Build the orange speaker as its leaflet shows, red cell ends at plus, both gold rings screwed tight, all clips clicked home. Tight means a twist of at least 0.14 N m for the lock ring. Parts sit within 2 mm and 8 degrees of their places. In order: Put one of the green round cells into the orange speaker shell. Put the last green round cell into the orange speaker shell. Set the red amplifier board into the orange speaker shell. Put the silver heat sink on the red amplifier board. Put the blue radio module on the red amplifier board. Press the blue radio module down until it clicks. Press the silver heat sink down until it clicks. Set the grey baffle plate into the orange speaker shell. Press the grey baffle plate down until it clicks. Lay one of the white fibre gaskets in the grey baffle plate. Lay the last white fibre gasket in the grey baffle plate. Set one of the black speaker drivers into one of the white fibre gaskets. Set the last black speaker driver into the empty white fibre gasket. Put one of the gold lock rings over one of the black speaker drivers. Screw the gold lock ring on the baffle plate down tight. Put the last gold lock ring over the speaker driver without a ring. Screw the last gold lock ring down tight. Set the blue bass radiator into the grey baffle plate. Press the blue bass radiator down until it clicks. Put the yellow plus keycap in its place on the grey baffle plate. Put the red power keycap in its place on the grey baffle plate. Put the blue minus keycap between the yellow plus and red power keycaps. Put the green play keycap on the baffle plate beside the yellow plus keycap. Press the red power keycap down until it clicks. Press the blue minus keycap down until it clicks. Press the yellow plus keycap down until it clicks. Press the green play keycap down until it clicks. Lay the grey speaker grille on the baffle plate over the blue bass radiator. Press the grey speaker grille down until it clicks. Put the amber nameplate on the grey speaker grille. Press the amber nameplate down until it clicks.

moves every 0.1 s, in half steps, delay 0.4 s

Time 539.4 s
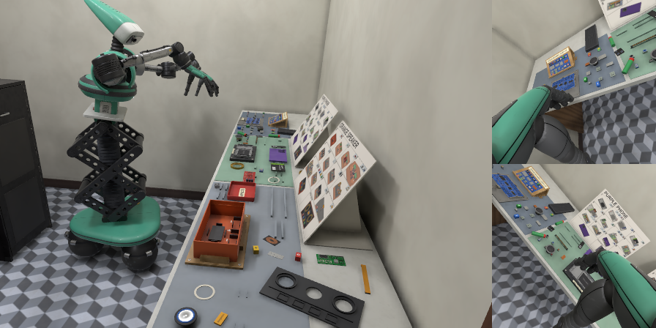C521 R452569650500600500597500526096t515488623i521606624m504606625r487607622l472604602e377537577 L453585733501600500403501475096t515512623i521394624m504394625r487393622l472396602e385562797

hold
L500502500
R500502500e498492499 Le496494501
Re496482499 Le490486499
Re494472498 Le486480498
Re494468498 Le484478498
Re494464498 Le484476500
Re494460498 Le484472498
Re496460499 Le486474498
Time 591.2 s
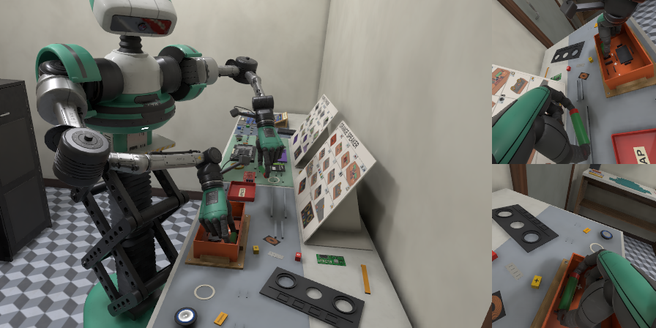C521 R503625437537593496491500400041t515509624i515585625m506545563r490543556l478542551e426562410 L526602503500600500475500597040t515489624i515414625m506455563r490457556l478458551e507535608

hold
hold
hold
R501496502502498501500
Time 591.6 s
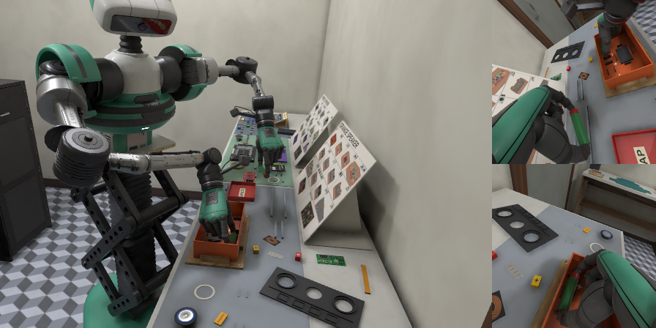C521 R503625437537593496491500400041t515509624i515585625m506545563r490543556l478542551e426562410 L526603503500600500475500597040t515489624i515414625m506455563r490457556l478458551e507535608

R501496502504496501500
R501502502
R499510502
R499510502
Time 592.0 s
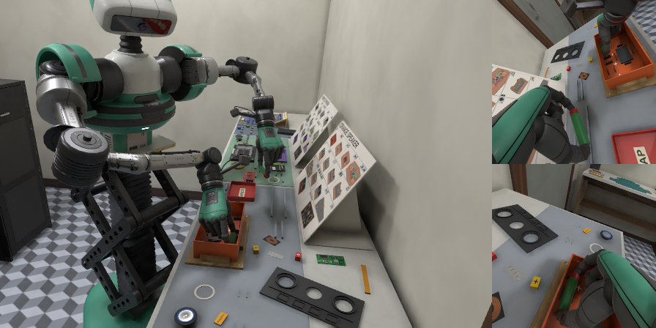C521 R503624437537593497491500400041t515509624i515585625m506545563r490543556l478542551e425562410 L526602503500600500475500597040t515489624i515414625m506455563r490457556l478458551e507536608

hold
hold
R499498498
R499494496
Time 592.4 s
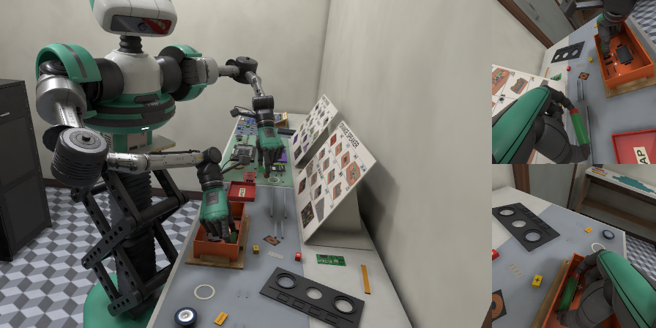C521 R504625437536593499493501400041t515509624i515585625m506545563r490543556l478542551e425562410 L526602503500600500475500597040t515489624i515414625m506455563r490457556l478458551e507535608

hold
hold
hold
hold
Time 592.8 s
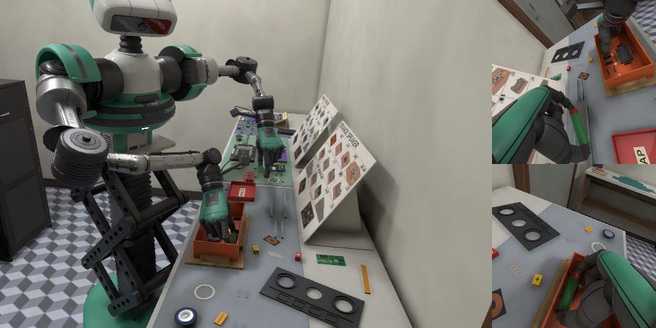C521 R503625437536593499493501400041t515509624i515585625m506545563r490543556l478542551e425562410 L526603503500600500475500597040t515489624i515414625m506455563r490457556l478458551e507535608

hold
R499498502
hold
Rt499509500
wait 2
R499498502
R501496504
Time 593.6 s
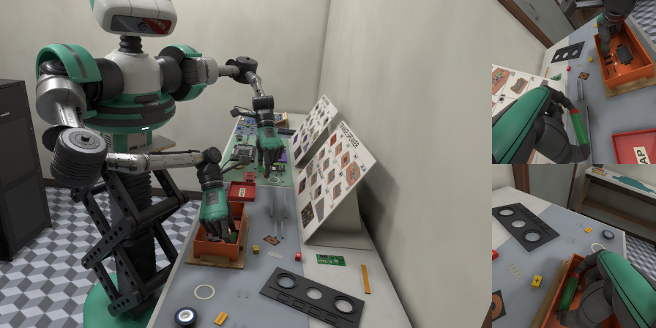C521 R504624437536593499493502400041t515509624i515585625m506545563r490543556l478542551e425562409 L526602503500600500475500597040t515489624i515414625m506455563r490457556l478458551e507535608

R501502504
R499510502
hold
Lt502491500i500509500
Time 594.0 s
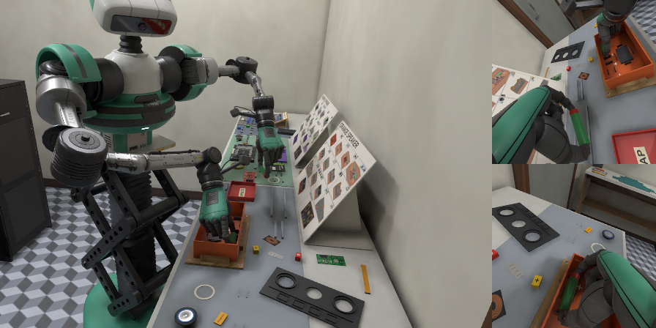C521 R503624437536593499493502400041t514509624i515585625m506545563r490543556l478542551e425562409 L526602503500600500475500597040t515489624i515414625m506455563r490457556l478458551e507535608

R500502500
hold
Rt501507500i501493501
Rt500502500i500498500 Lt499492500
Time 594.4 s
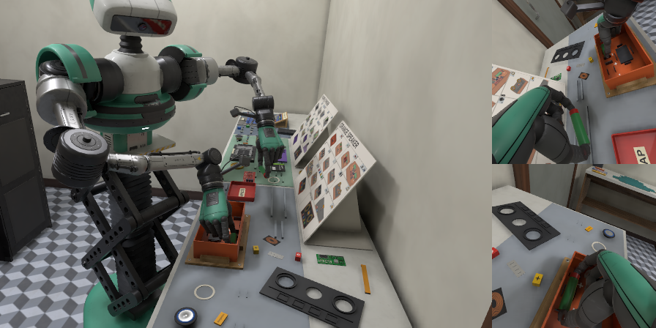C521 R504625438536593499493502400041t514509624i515585625m506545563r490543556l478542551e425563410 L526603503500600500475500597040t515489624i515414625m506455563r490457556l478458551e507535608

Rt500499500i500501500
Rt500498500
Rt500498500i500502500
Rt500497500i500502500
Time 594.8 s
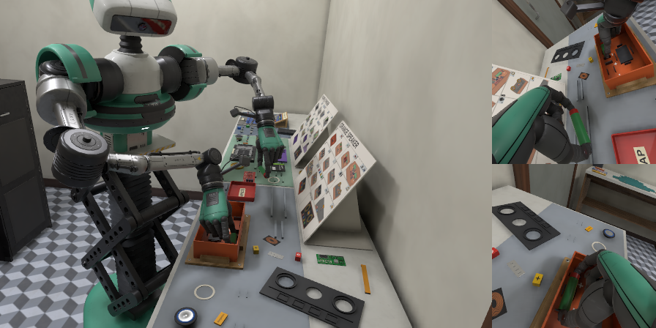C521 R504625438536593499493502400041t514509624i515585625m506545563r490543556l478542551e425563410 L526602503500600500475500597040t517489624i515414625m506455563r490457556l478458551e507535608

Rt500497500i500503500
hold
R500496500t499500500
R500482500t500501500m500499504r500498503l500499503e502486494
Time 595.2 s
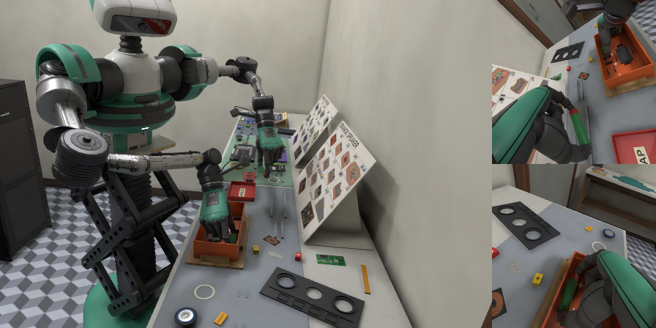C521 R504626438536593499493501400044t514507624i515587625m506545563r490543556l478542551e425563410 L526603503500600500475500597040t515490625i515414625m506455563r490457556l478458551e507535608

R500464500t501500500m500499506r500497504e500480492
R500446500m500500506r500499505l501498506e499476489
R499434498m500500506r500499503l500499503e499474489
R499436498m500500505e499474489
R500446500m500499504r500500502l500500502e500478492
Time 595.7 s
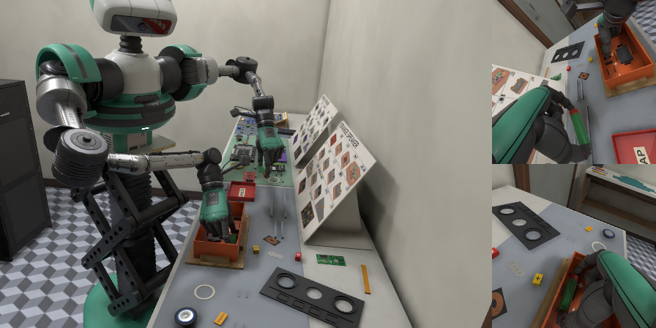C521 R504624438536593499493502400048t514505624i515590625m506545563r490543556l478542551e425562410 L526603503500600500475500597040t515490625i515414625m506455563r490457556l478458551e507536608

R502466501r500500502
Rm500500501
R500498500m500500501r500500502l500500502
Rr500500502
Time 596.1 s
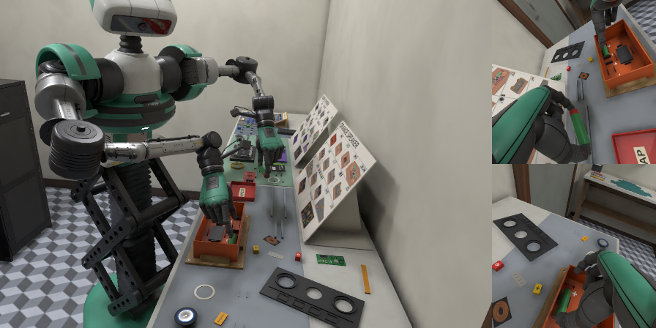C521 R503612437536593499493502400047t515505624i515590625m506544572r490540561l478540556e425557408 L526602503500600500475500597040t515490625i515414625m506455563r490457556l478458551e507535608

R497500497500496500500r500500502 L499492498
R490496485499470504500r500500502 L492462485501502496500
R481494470500444508500l501499501 L482434466502506492500t499491499
R474492460499430512500e407458452 L463442432505514483500
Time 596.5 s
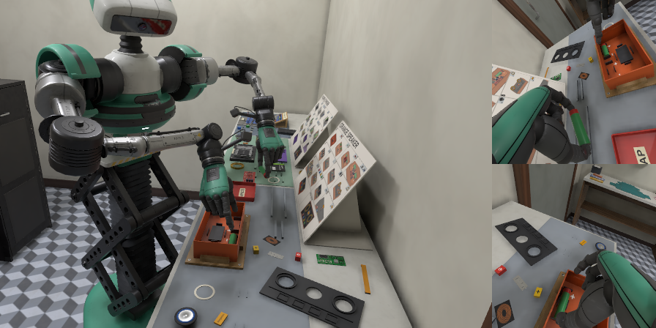C521 R504608437536593499493502400047t515505624i515590625m506544574r490540564l478540558e425555407 L526603503500600500475500597040t515490625i515414625m506455563r490457556l478458551e507535608

R472492459497426512500e403458459 L448470401507522475500
R476492460495426511500e407464470 L442490387505526472500
R477494463493428511500e412472480 L442500385504526472500
R476492465492428508500e415468485 L442506387500526469500
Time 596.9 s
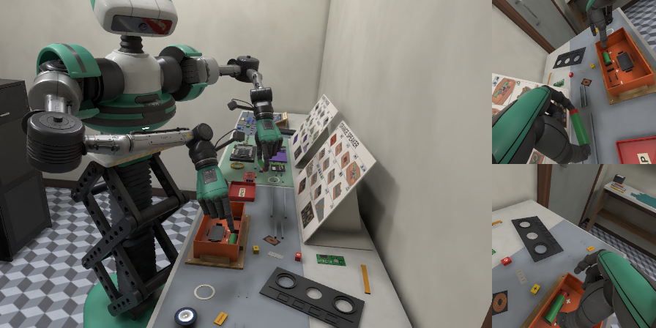C521 R501607434531595507520501402047t515505624i515590625m506543574r490540566l479539560e418552402 L524594498504600501477500597040t515490625i515414625m506455563r490457556l478458551e508534607

R474492466492426508500 L444518394498526470500
R474492466490426508500 L458552420498520479500
R474492466488426505500 L474590451497512487500e509542422
R474494466489428503500 L491608481
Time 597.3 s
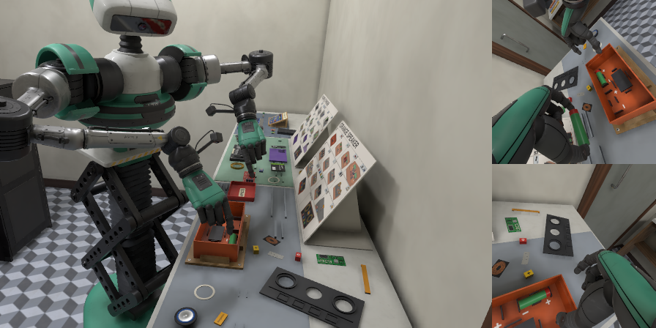C521 R495606426517597516566501425047t515505624i515590625m506543574r490540566l479539560e398544396 L512592475525597502496499600040t514490624i515414625m506455563r490457556l478458551e521527583

R476492466487428503500 L499602496
R476490466487426501500 L503586503
R474492468488426499500 L503564505
R472492467488426497500 L501534502
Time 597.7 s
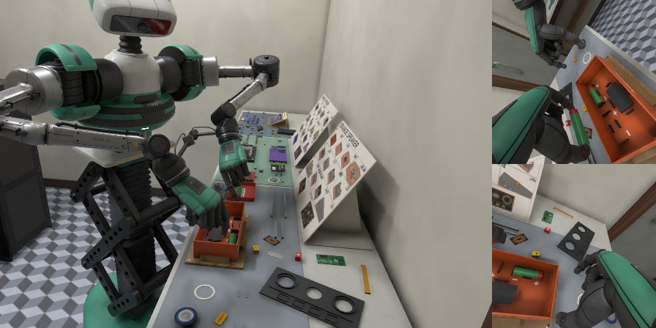C521 R489605419504599514595500470047t515505624i515590625m506543574r490540566l479539560e385539395 L504605460538593497508500600040t514489624i515414625m506455563r490457556l478458551e526530559

R473494470489430495500 L499512502
R482496481493454496500
hold
hold
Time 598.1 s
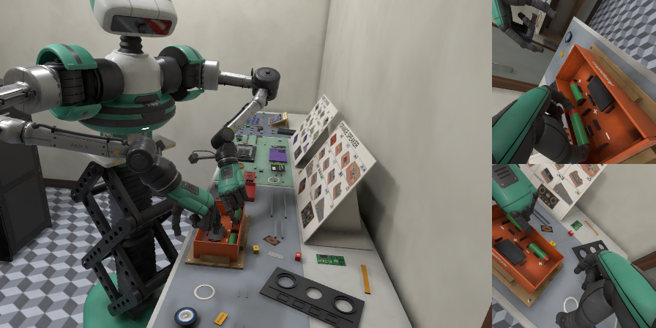C521 R485603412499600507599500515047t515505624i515590625m506543574r490540566l479539560e379538395 L505620460538593496508500600040t514490624i515414625m506455563r490457556l478458551e526541555

hold
Lt502491500
hold
hold
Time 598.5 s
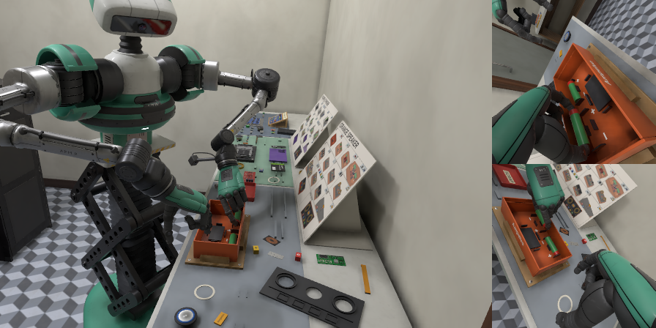C521 R481602408501600501589499546047t515505624i515590625m506543574r490540566l479539560e378539396 L505621460538593496508501600040t514490624i515414625m506455563r490457556l478458551e526542556

hold
hold
L499504502
L497508503500502500500t499491499
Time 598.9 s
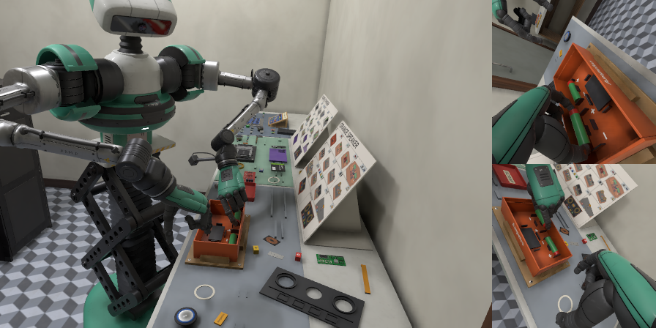C521 R481602408501600501589499546047t515505624i515590625m506543574r490540566l479539560e378539395 L505621460538593496508501600040t516490625i515414625m506455563r490457556l478458551e526542556

L497512503
L499512502
L500512500
L500512500
L500510500e499500496
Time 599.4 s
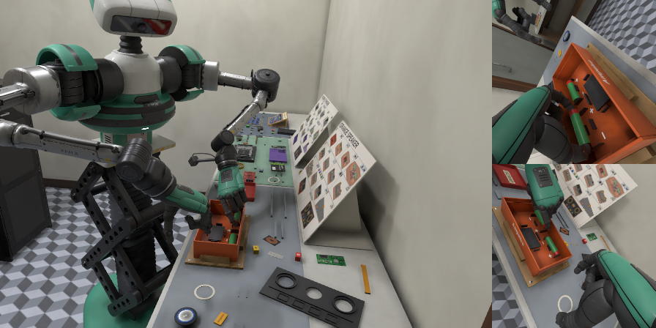C521 R481602408501600501589499546047t515505624i515590625m506543574r490540566l479539560e378539395 L504622460538593496509501600040t516490625i515414625m506455563r490457556l478458551e526543556

hold
hold
hold
L498494499
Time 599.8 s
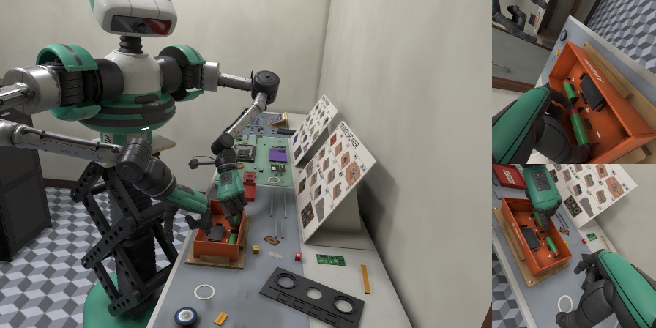C521 R481602408501600501589499546047t515505624i515590625m506543574r490540566l479539560e378539395 L504625460538593496509501600040t515490624i515414625m506455563r490457556l478458551e526544556

R500498500 L499490498
L501490498
hold
L500498500
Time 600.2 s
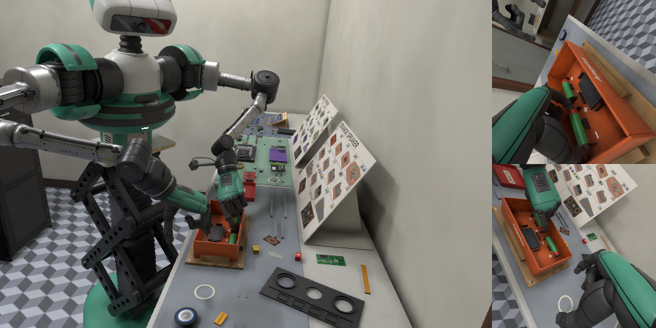C521 R481602408501600501589499546047t515505624i515590625m506543574r490540566l479539560e378538396 L504626460538593496509501600040t515490624i515414625m506455563r490457556l478458551e526544555

hold
hold
L498498501
L498498501498498501500
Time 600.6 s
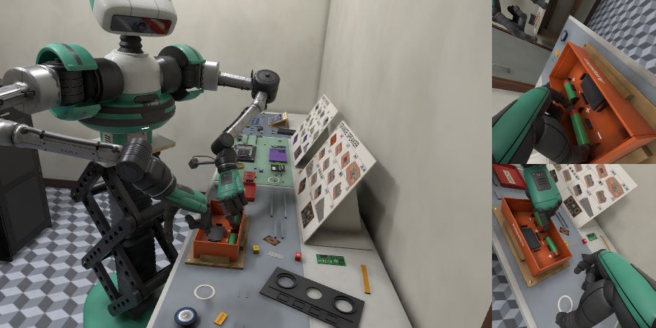C521 R481602408501600501589499546047t515505624i515590625m506543574r490540566l479539560e378538396 L504624460538593496509501600040t514490624i515415626m506455563r490457556l478458551e526543555

L499504502
L499510502
L500508500
hold
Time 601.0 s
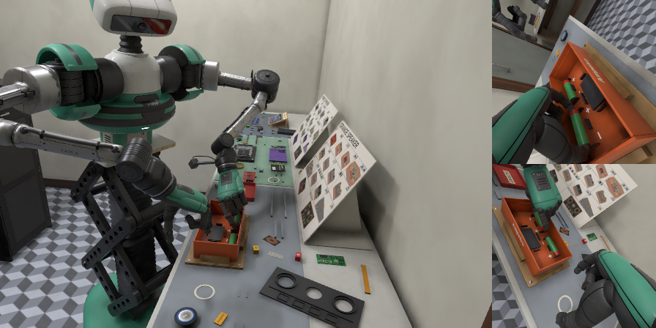C521 R481602408501600501589499546047t515505624i515590625m506543574r490540566l479539560e378538396 L504624460538593496509501600040t514490624i515415626m506455563r490457556l478458551e526543555

hold
Lt501493500i501506500
L500500500t500498500i500502500
Lt500501500i500499500
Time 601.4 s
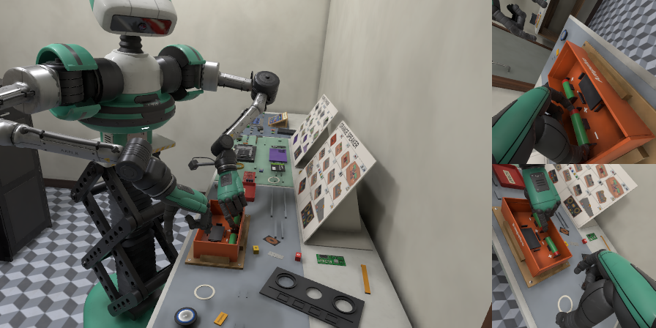C521 R481602408501600501589499546047t515505624i515590625m506543574r490540566l479539560e378538396 L504626460537593495508502600040t514490624i515415626m506455563r490457556l478458551e526545556

Lt500501500
Lt500502500i500498500
Lt500502500i500497500
Lt500503500
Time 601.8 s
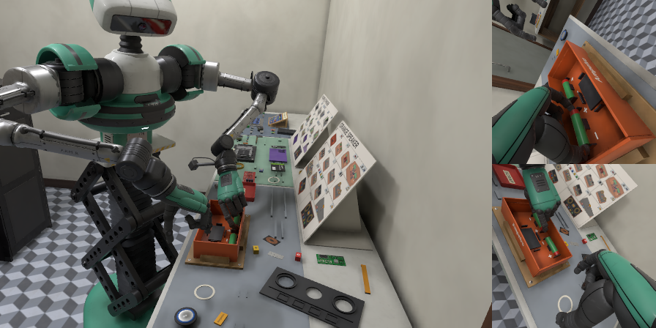C521 R481602408501600501589499546047t515505624i515590625m506543574r490540566l479539560e378538396 L504626460537593495509502600041t515490624i515415626m506455563r490457556l478458551e526545556

Lt500502500i500499500
L500496500t500502500
L498482499
L498464499t500502500m500500501r500500501l500500501
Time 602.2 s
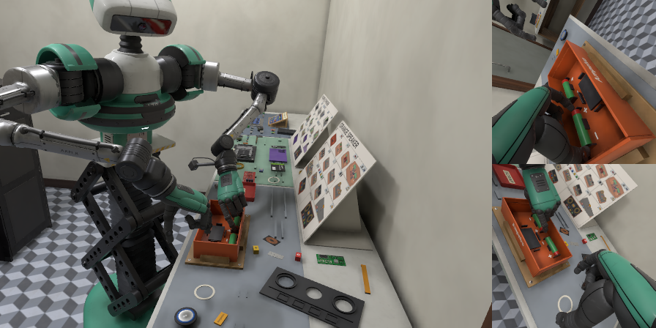C521 R481602408501600501589499546047t515505624i515590625m506543574r490540566l479539560e378538396 L504626460537593495508502600044t514492624i515412626m506455563r490457556l478458551e526545556

L500448500m500501505r500500503
L499438502m500502507r500501504l501502505e502458507
L499436502m500502508r500502507l500501503
L498444499m500500506r500501504
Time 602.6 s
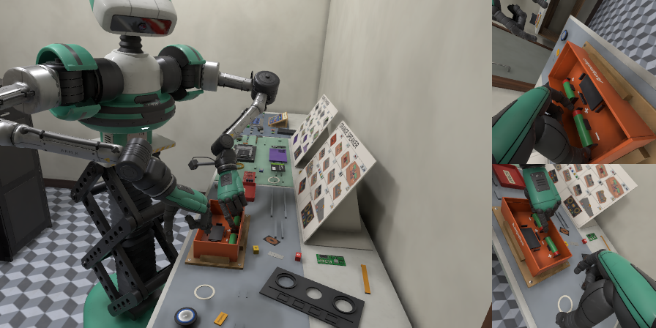C521 R481602408501600501589499546047t515505624i515590625m506543574r490540566l479539560e378538396 L504624460537593495508502600046t515494624i515411626m506455563r490457556l478458551e526544556

L500468500m500499504r499499503l501502503
Lr500500502
Lr500500502l501501504
L500500500m500500501l500500502
